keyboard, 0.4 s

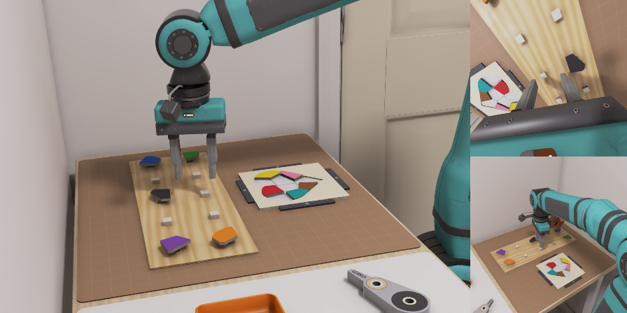R -86 406 986, 1 100 0, -100 1 5, 46. Camera 457, -2 36 93, 100 5 0

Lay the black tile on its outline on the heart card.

> a35 f3 s4 q6
